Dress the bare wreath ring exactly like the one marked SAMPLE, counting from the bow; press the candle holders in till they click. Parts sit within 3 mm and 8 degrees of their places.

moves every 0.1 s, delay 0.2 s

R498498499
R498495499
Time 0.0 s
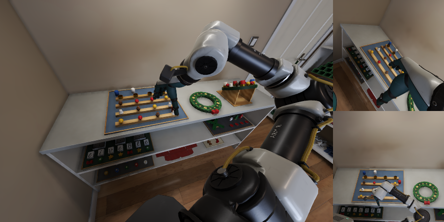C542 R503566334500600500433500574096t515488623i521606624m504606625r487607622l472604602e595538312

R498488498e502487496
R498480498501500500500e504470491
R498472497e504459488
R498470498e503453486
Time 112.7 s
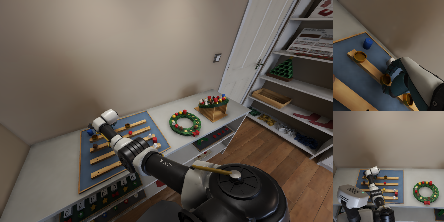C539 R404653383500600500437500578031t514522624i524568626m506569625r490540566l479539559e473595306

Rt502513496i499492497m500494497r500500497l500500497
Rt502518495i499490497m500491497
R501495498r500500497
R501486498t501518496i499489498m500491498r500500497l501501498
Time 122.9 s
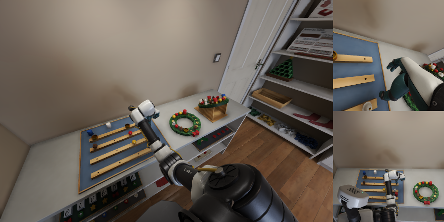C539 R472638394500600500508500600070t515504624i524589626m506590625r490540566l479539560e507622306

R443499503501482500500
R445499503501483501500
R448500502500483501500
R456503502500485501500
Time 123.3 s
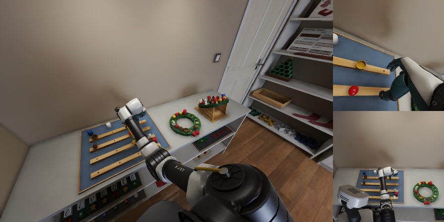C539 R449638396501600500482500598070t515504624i524589626m506590625r490540566l479539560e493614307

R465507501500489501500
R478510501501493501500
R489510500
R498507499
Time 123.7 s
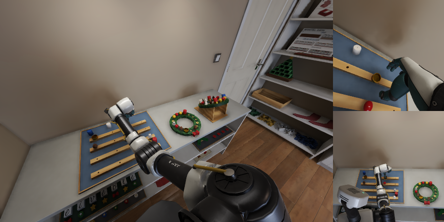C539 R431640397501600499462501593070t515504624i524589626m506590625r490540566l479539560e484605309

R500502499
R501500499500500500500
hold
R500498499
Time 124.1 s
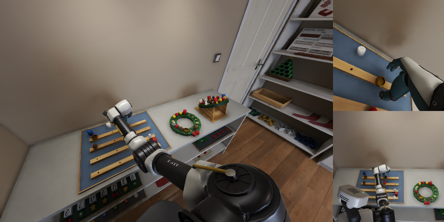C539 R427643397500600500459500591070t515504624i524589626m506590625r490540566l479539560e483604309

hold
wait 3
R501498498
hold
R501498498
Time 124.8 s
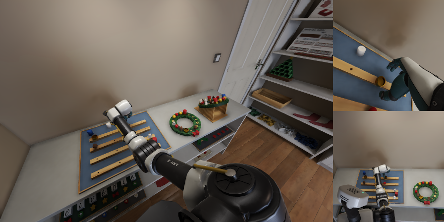C539 R428643397500600500459500591070t515504624i524589626m506590625r490540566l479539560e483604310

hold
hold
R500508498t500513500i500489500m500488500
R500518498
R500522498t500512500i500489500m500488500
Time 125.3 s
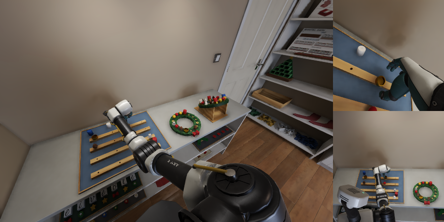C539 R428643397500600500459500591069t515505624i524589626m506589625r490540566l479539560e483604310

R500517498t500510500i500488500m500488500
R500511498t500509500i500487500m500488500
R500505498t500509500i500488500m500488500
Rt500509500i500499500m500499500
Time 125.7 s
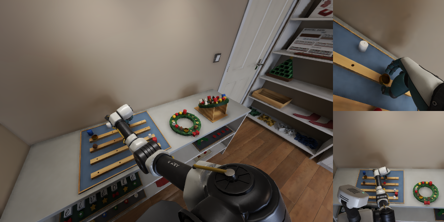C539 R428652397500600500459500591037t515521624i524572626m506572625r490540566l479539560e484605309

Rt501504499i499497499m500498499l500500499
Rt502511497i498493498m500495497r500500497l501500497
Rt502516495i498489497m500490496
Rr500500497l501501497
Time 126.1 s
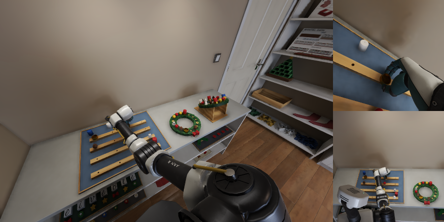C539 R428652397500600500459500591031t515524625i524570626m506569626r490540566l478539559e484605309

R500496498t501517496i499487497m500489497r500500497l501500497
R500488498i499488497l500500498
R501477498r500500497l500500498
R502465498t502518495m499490497r500501497l500500498
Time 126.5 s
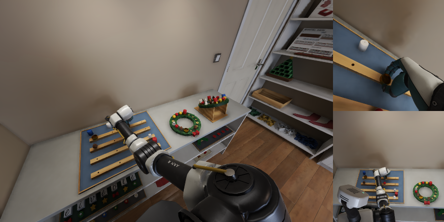C539 R428652397500600500459500591029t515524624i524568626m507568625r490540561l479539555e484605309

R511460499500504500500
R525460502500509500500r500501498l500501498
R540470504500513500500
R550483505500516500500
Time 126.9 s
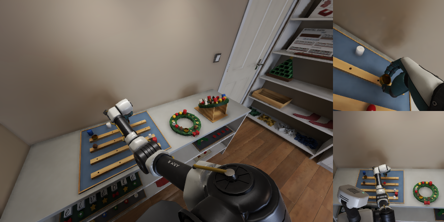C539 R430640397500600500463500593029t515523624i524567626m506567625r490541558l479539553e484605309

R556493505500518500500m500491497r500501499l500501499
R557497504500519500500
R557498504500520499500
R557498504499519499500r499501499l500501499
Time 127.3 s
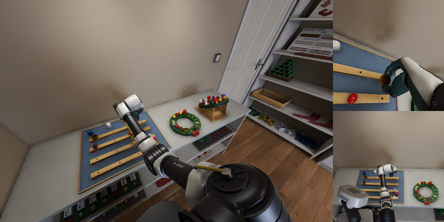C539 R450634400499600501484499599029t515523624i524567626m506567625r490542557l478541551e492611310

R558498505499519500500
R558498505500519500500
R557498505500519499500
R557498505500520499500
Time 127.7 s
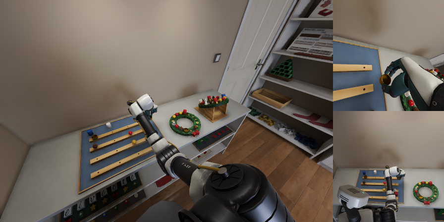C539 R473634402499600500511500599029t515523624i524567626m506567625r490543556l478542551e505617312

R556498505500519500500
R556498504500519500500
R558497504500519499500
R557498504500519499500
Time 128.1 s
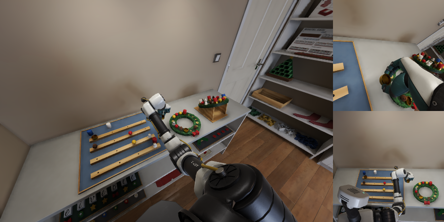C539 R496634405499600500537500593029t515523624i524567626m506567625r489543556l478542550e519618316

R557498505500519500500
R557498505500519500500
R557497505500519500500
R557497504500519499500
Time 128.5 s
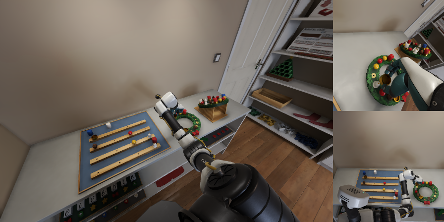C539 R519634407499600500560500580029t515523624i524567626m506567625r489543556l478542550e535616319

R557498504500519499500
R556498504500519500500
R556500504500519500500
R554504504500518500500
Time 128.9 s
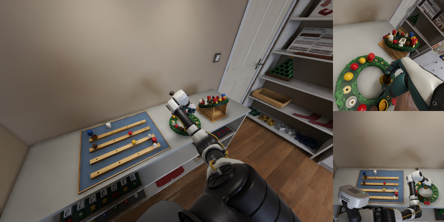C539 R541634410500600500578500562029t515523624i524567626m506567625r489543556l478542550e549611322

R543512503500514500500
R526521501500509499500
R511523500500504499500
R502520499
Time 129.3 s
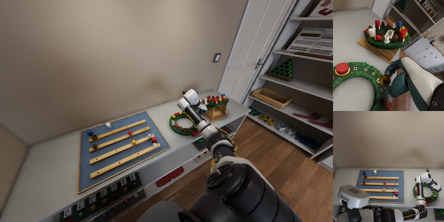C539 R560638412499600500590501543029t515523624i524567626m506567625r489543556l478542550e558604323

R500512499
R500506498
hold
hold
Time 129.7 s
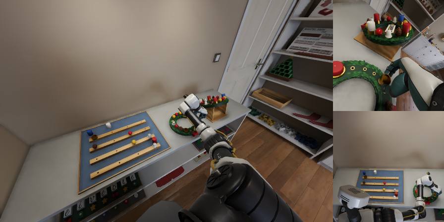C539 R562646412500600500591500541029t515523624i524567626m506567625r489543556l478542550e557607322

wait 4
R500499498
R501501498
R502503498
R502503498
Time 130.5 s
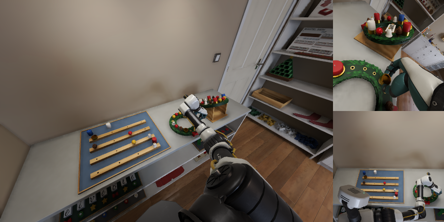C539 R562646412500600500591500541029t515523624i524567626m506567625r489543556l478542550e557607322

R501503498
R500502499
R499501499
R499500499
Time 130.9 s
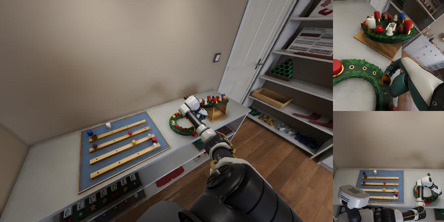C539 R563648412500600500591500541029t515523624i524567626m506567625r489543556l478542550e557607322

hold
R500500498
R500500498
R500500498
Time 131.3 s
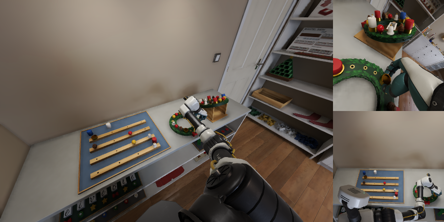C539 R563649412500600500591500541029t515523624i524567626m506567625r489543556l478542550e557608322

hold
hold
R500500499t503526492i498486496m500488495l501500501
R500502499t505538485i497480494m500482492
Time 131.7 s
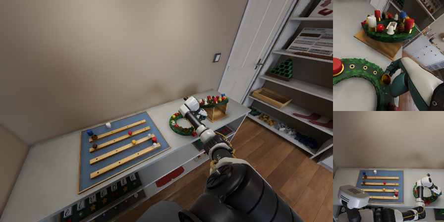C539 R563650412500600500591500541029t515523624i524567626m506567625r489543556l478542550e557608322

R499504499t505540483i497478493m499480491
R499506498t505541482i496478492m499480491
R500507498
R500507499i496477492m499479491
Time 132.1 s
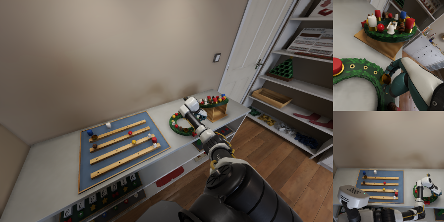C539 R563650413500600500591500541027t515525624i525567626m506567625r489543556l478542551e556608322

R499508498
R499509498
R500511498
R500511498
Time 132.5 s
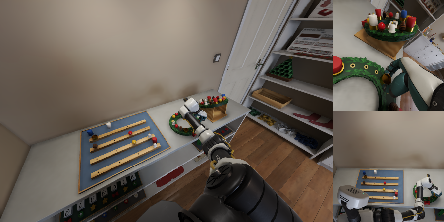C539 R563652413500600501591499541027t514525624i525567626m505567625r489543556l478542551e556609322

hold
R500506498
R500503498
R500501498
R500500498
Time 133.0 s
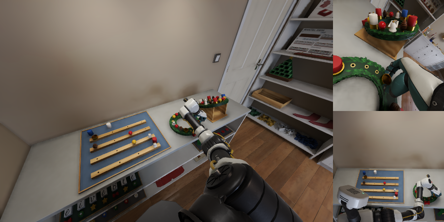C539 R563653413500600501591499541027t514524624i525566626m505566625r489543556l478542551e555609322

R500499497
hold
hold
Rt505536486i496481493m500484493
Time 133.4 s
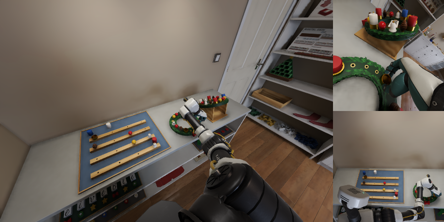C539 R563653413500600500591500541027t514524624i525566626m505566625r489543556l478542551e555609321

R500499498t502516496i498492498m500493497
R500498498t500499500i500501500m500501500
Rt500497500i501503500m500503500
R500497498500501500500t500496500i501504500m500504500
R500496498t500489500i500514500m500514500r500499502l500498502
R499491498t500486500i499515500m501515500r500498506l500499502
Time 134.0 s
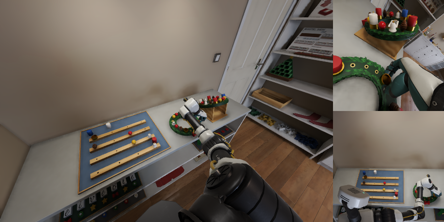C539 R563653412500600500591500541033t514521624i525569626m505568625r489543556l478542551e555609321

R499485498t501491500m501511500r500500505l501498505
R497474498500499500500t501497500i499504499r500500503l500500504
R493467496500497500500r500500502l500499502
R478467490500492500500t500501500r500500502l500500502
